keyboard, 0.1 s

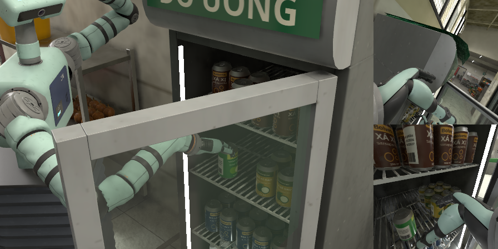R 66 674 1121, 17 70 69, 97 -2 -22, 81, tips 13 -10 104, 17 88 105, 3 88 105. L -212 225 1276, 15 21 -97, -98 17 -12, 81, tips 13 10 103, 18 -89 104, 3 -89 105. Camera 1744, -2 46 89, 100 3 0

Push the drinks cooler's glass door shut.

R> a9 r18 s12 k1 e1 x1
